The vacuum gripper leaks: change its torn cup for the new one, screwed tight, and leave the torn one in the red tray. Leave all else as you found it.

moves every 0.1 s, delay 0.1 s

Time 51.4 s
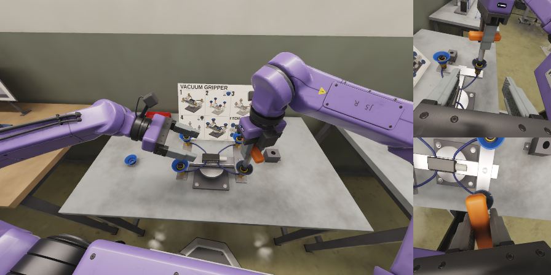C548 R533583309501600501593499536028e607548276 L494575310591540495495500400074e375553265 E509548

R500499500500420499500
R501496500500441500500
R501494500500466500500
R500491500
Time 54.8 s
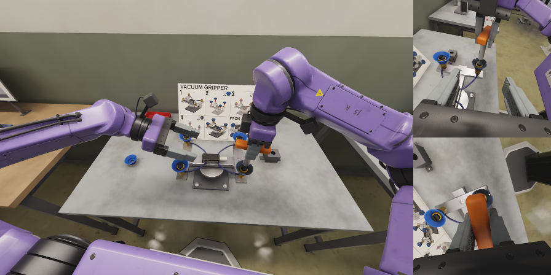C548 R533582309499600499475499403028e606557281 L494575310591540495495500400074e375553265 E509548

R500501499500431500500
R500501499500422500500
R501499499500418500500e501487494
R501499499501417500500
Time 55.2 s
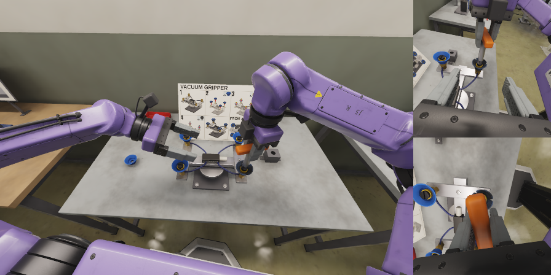C548 R533583309500600499523499403028e607554279 L494575310591540495495500400074e375553265 E509548

R501499500501417500500
R501499500501417499500
R500499500501417499500
R500499500501416499500
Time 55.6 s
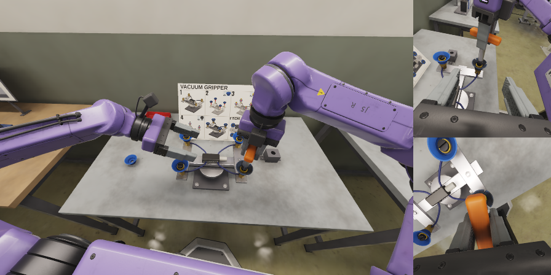C548 R533583309500600500594500467028e607550277 L494575310591540495495500400074e375553265 E509548

R500499500500416500500
R500499500500416500500e501493495
R500499500500417500500
R500499500501421500500
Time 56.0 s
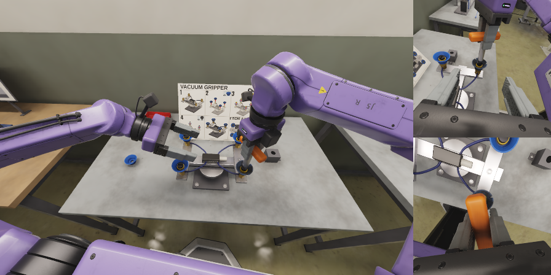C548 R533583309500600501585499553028e607546275 L494575310591540495495500400074e375553265 E509548

R500497500501442500500
R500493500500466500500
R500491500500486500500
R500490500500499500500
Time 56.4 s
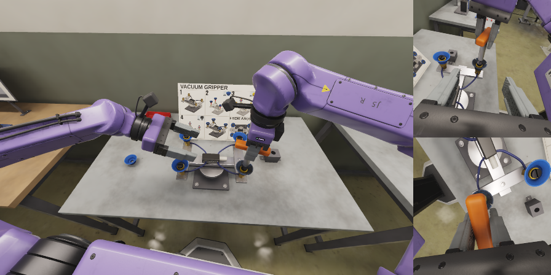C548 R533582309500600502530499595028e607545274 L494575310591540495495500400074e375553265 E509548

R500493500500523500500
R500496500500549500500
R500498500499569500500
R500499500500579500500e499509507
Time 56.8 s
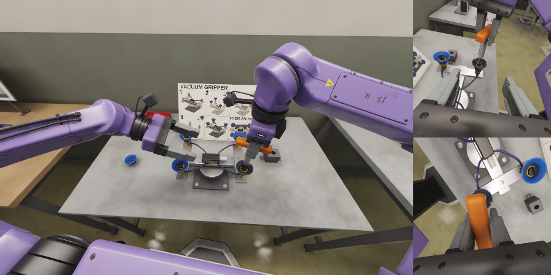C548 R533580309500600501537499593028e607543274 L494575310591540495495500400074e375553265 E509548

R500499500500581500500
R500500499500583500500
R500500499500583500500
R500500499500583500500
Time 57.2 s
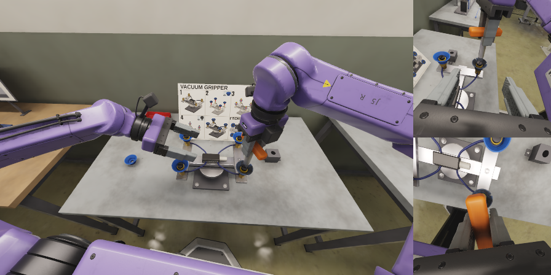C548 R533580309501600501597499525028e607546276 L494575310591540495495500400074e375553265 E509548

R500499499500583500500
R500500500500583501500
R499499500500583501500
R499500500499584501500e499517508
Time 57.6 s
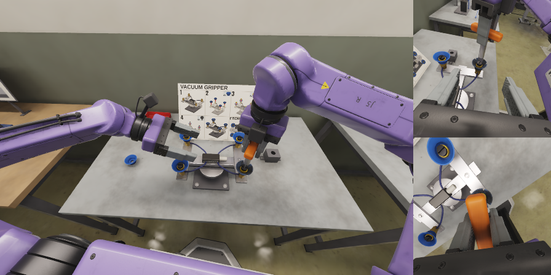C548 R533580309501600500580500440028e606549277 L494575310591540495495500400074e375553265 E509548

R499500500499584500500
R500500500499580500500
R500500500499558500500
R500500500500534500500
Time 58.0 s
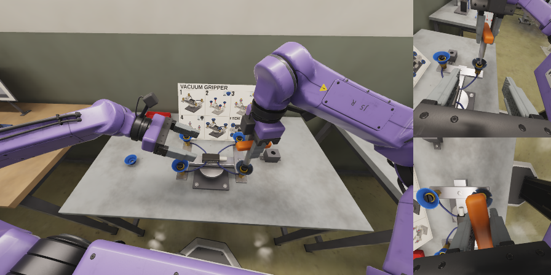C548 R533580309500600499504499400028e606554280 L494575310591540495495500400074e375553265 E509548

hold
hold
hold
hold
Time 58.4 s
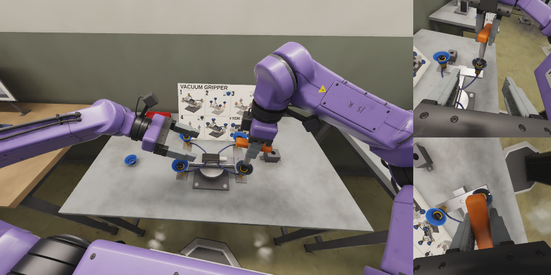C548 R533580309499600499475499403028e606556281 L494575310591540495495500400074e375553265 E509548

R500502500500502500500
R500504500500504500500
R500507500
R500509500500499500500
R500507500500477500500
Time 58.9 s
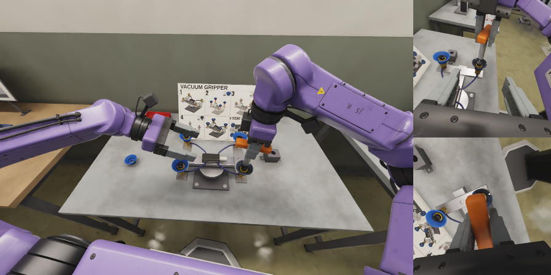C548 R533581309499600499472499404028e606557281 L494575310591540495495500400074e375553265 E509548

R500504500500453500500
R500501499500433500500
R500500499500424500500
R501499499500421500500
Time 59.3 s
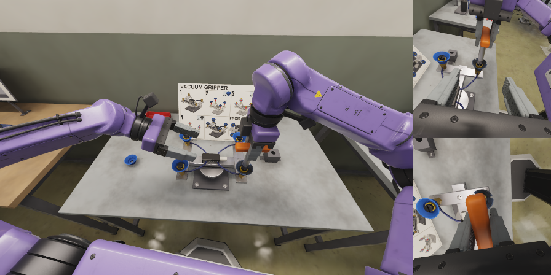C548 R533583309500600499508499400028e606556280 L494575310591540495495500400074e375553265 E509548

R501499499500420500500
R501499500500419500500
R501499500500419500500e501489495
R501499500501419500500
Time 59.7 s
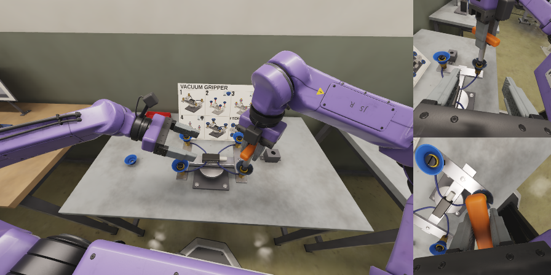C548 R533583309500600499580499441028e607551278 L494575310591540495495500400074e375553265 E509548

R500499500501419500500
R500499500501419500500
R500499500500419500500
R500499500500419500500
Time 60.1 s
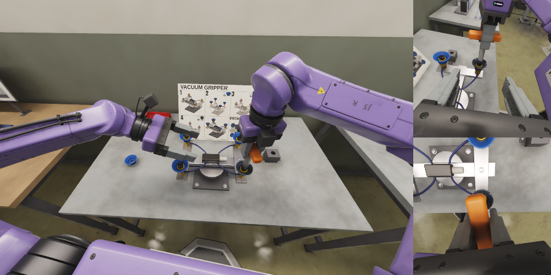C548 R533583309501600500597499523028e607548276 L494576310591540495495500400074e375553265 E509548

R500499500500419500500
R500499500500419500500e501495496
R500499500500419500500
R500499500500419500500
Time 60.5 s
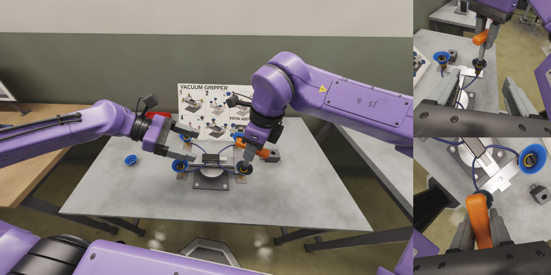C548 R533583309501600500545499589028e607545274 L494576310591540495495500400074e375553265 E509548

R500499500500419501500
R500499500500419501500
R500500500500423500500
R500500500500443500500
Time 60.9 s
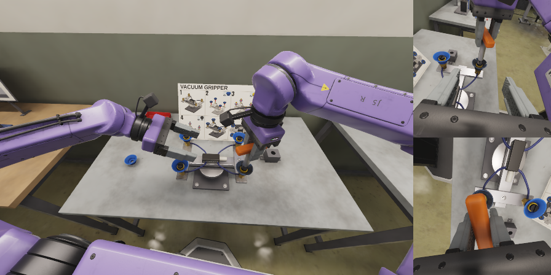C548 R533583309500600501461499592028e607543273 L494575310591540495495500400074e375553265 E509548

hold
hold
hold
hold
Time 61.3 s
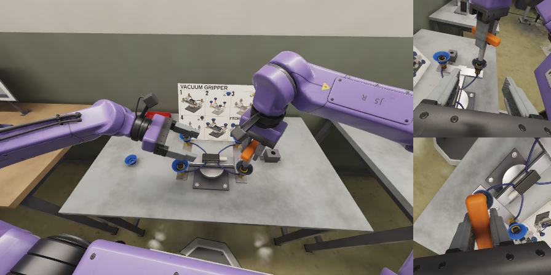C548 R533583309499600500422499562028e607542272 L494575310591540495495500400074e375553265 E509548

R500499500500499500500
hold
hold
hold
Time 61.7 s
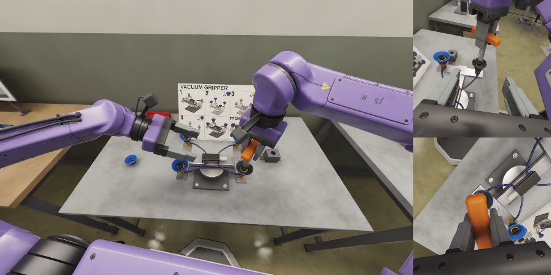C548 R533583309499600500421499561028e607542272 L494575310591540495495500400074e375553265 E509548

R500489500
R502479501500501500500
R512474509500506500500
R524475519500512500500
R539482531500518500500
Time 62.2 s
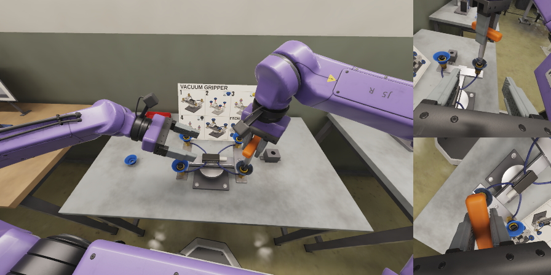C548 R534579310499600500422499562028e607540271 L494575310591540495495500400074e375553265 E509548

R550488540500523500500
R557493545500526499500
R560495546500528499500
R560500546500530499500e506506498
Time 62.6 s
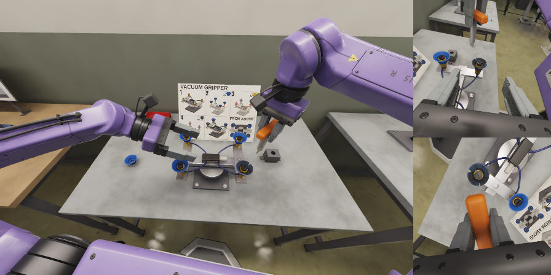C548 R544574319499600500434499575028e609539268 L494575310591540495495500400074e375553265 E509548

R559506546501530499500e505510502
R556520544501531499500
R552533540501531499500
R544548534500530499500
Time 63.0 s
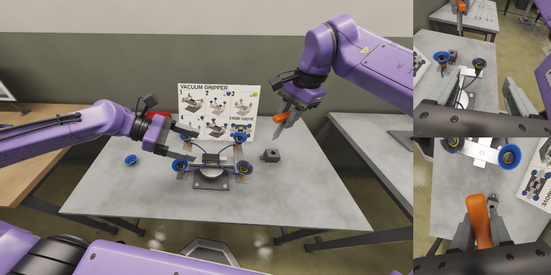C548 R565575335499600500464500593028e611541268 L494575310591540495495500400074e375553265 E509548

R536558528500529499500
R530565523500527499500
R525566519501524500500
R519562514501519500500
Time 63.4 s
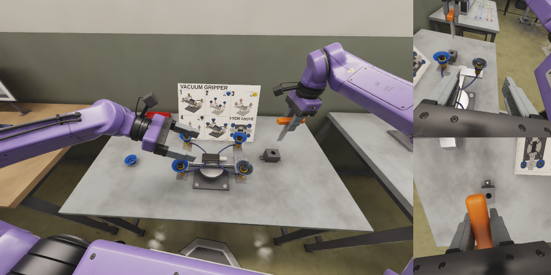C548 R577591345500600500495500600028e613549270 L494575310591540495495500400074e375553265 E509548

R512555510501513500500
R506546505
R502537502
R500524500
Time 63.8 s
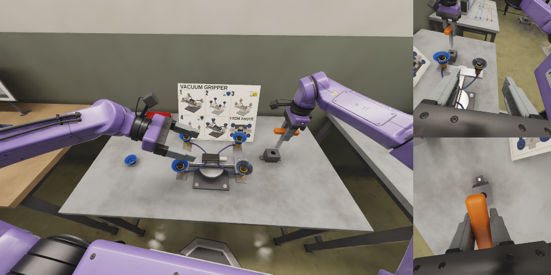C548 R582609349500600500513500599028e615558272 L494575310591540495495500400074e374553265 E509548

hold
hold
hold
hold
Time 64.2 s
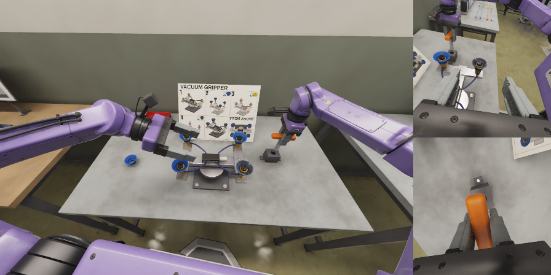C548 R583615349500600500513500599028e616560272 L494575310591540495495500400074e375553265 E509548

R500500500
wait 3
R499502500
R499506501
R499513501
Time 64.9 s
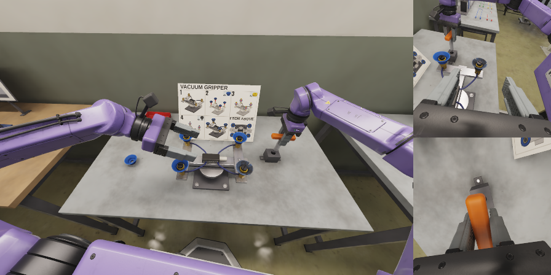C548 R583615349500600500513500599028e616560272 L494575310591540495495500400074e375553265 E509548

R499518501
R500520500
R500518500
hold
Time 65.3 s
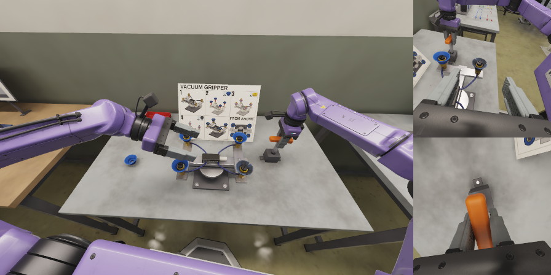C548 R582621349500600500513500599028e616562272 L494575310591540495495500400074e375553265 E509548

R500506500
hold
hold
hold
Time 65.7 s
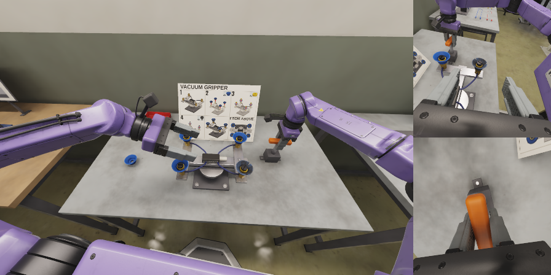C548 R582623349500600500513500599028e616564272 L494575310591540495495500400074e375553265 E509548

hold
R500505500
R500510500
R500513500
R500512500
R500508500
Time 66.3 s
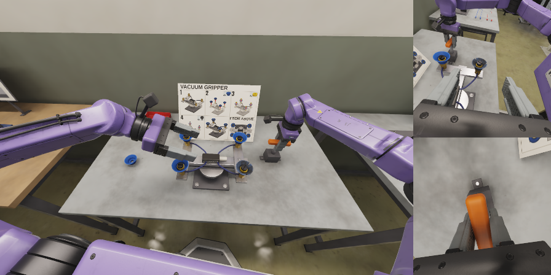C548 R582625349500600500513500599028e616565273 L494575310591540495495500400074e375553265 E509548

R499505499500500500527
hold
hold
hold
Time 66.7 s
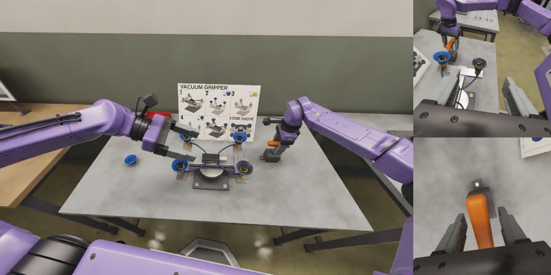C548 R582628349500600500513500599055e617566273 L494575310591540495495500400074e375553265 E509548

hold
hold
R500484500 L510505500501500506500e509482508
R500467500e500490498 L521511499501500512500e520466518
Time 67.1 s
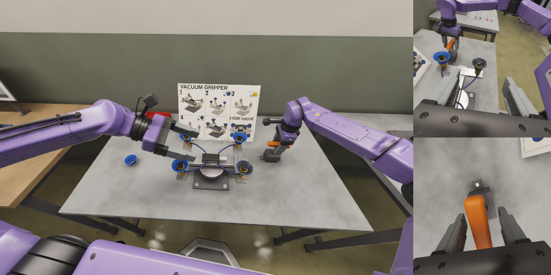C548 R582628349500600500513500599055e617566273 L494575310591540495495500400074e375553265 E509548

R496449497501500503500 L532516499501500517500e532452526
R491440492501500506500 L537519498501500519500
R477439482501499514500 L538519497501500519500
R462441471501498522471 L537519497501500519500
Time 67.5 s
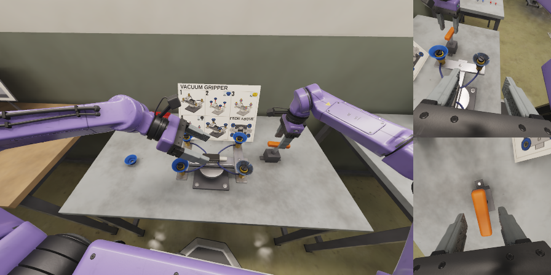C548 R581613348497600501513499599055e617562271 L503580310583556496495500400074e382541271 E509548

R450445462501497528500 L537519497501500519500
R444449457501497532500 L537519498501500520500
R441456454502497535500 L537519498502500520500
R438463451502497537500 L536519499502500520500
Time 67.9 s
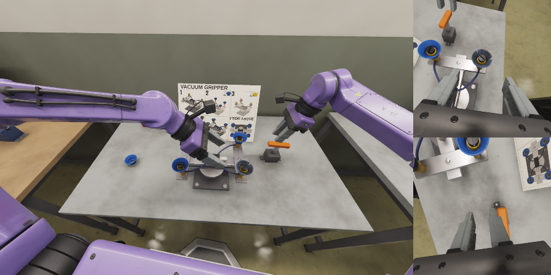C548 R566596337469595503510501599026e622560265 L514586310569572496495499400074e401524277 E509548

R434475448503497539500 L535518499502500519500e569472505
R432485447503497540500 L532516499501500517500
R433497447503498541500 L523511498501500512500
R438505450502498539500
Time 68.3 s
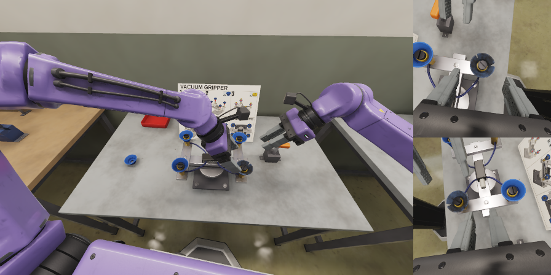C548 R546588322434575504506500600026e628568255 L525592310553585497495500400074e422514279 E509548

R453516462501499530500
R469523475501500519500 L500500500
R484520488500500510500
R493514495500500505500
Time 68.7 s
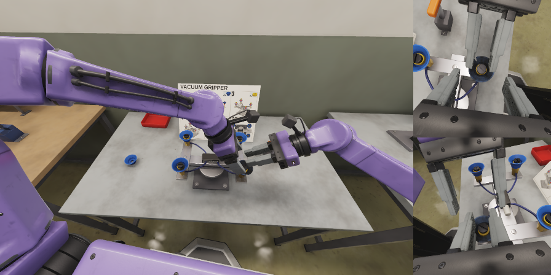C548 R532593310415552504505500600026e632576245 L527592310550586498495500400074e429512280 E509548

hold
hold
hold
hold
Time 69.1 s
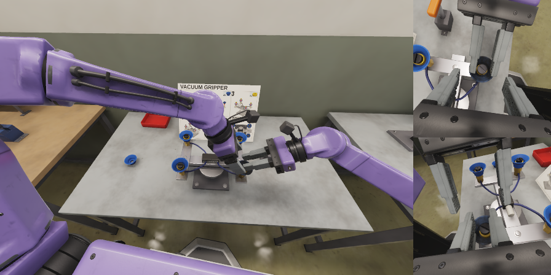C548 R531595309413550504505500600026e633577244 L527593310550586498495500400074e429512279 E509548

R500500500
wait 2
R500503500 L505508500500499500496
R500507500 L509516499
R501510500 L513523499500499501496
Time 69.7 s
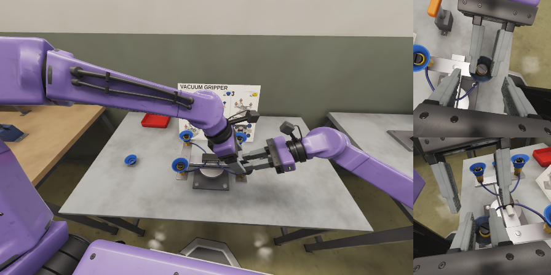C548 R531595309413550504505500600026e633577244 L527593310550586498495500400070e429512279 E509548

R502512500 L515525499
R502512500 L515525499
R501511500 L514524499
R500508500 L510518499
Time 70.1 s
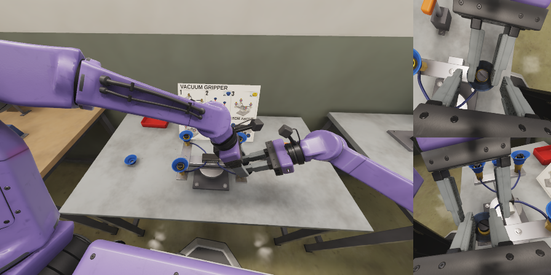C548 R531599309413550504505500600026e633578243 L531600309549587498496500400066e436513282 E509548

hold
L502504500500500500503
R500501500500500500496 L500500500500500500496
hold
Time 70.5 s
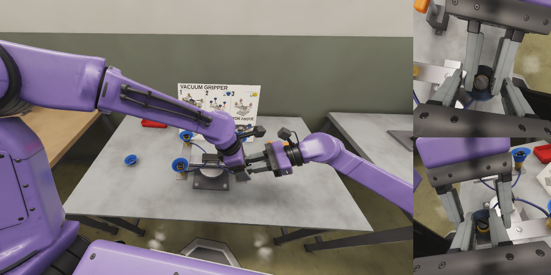C548 R531601309413550504505500600026e633578243 L534605309549587498496500400066e440514284 E509548

L500500500500500500496
R500500500500500500496
L500500500500500500496
R500500500500500499496
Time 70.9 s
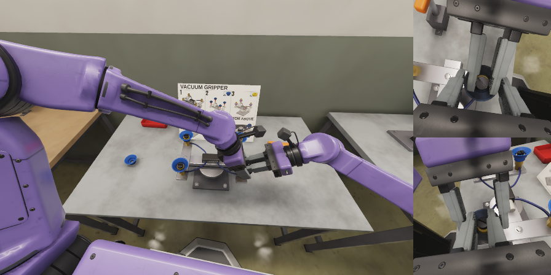C548 R531601309413550504505500600020e633578243 L534605309549587498496500400058e440514284 E509548

L500500500500500500496
hold
R500500500500500500500
hold
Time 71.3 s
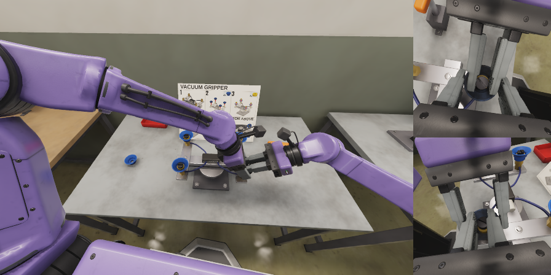C548 R531601309414550504505500600020e633578243 L534605309549587498496500400057e440514284 E509548

hold
R500493500 L500493500
R500487501 L500486500
R500478501501500500500 L500478501500500499500
R500470503503500499500 L501472503502500498500e488496494
R502463510508501497500 L503463511507500493500
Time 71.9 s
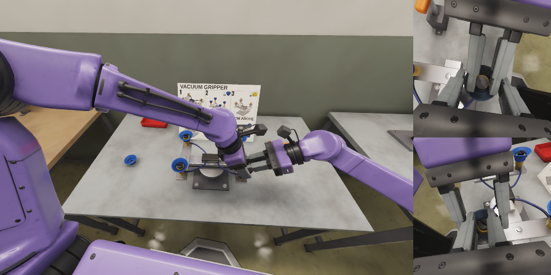C548 R531598309414551504505501600017e632578243 L534602309549587497495500400057e439513282 E509548

R503466516512501492496 L504461519512500490500
R505469524516501488500 L505467526516501488497
R507470530519501486497 L508469531518501486500
R507471531520500485500 L508469533520501485500
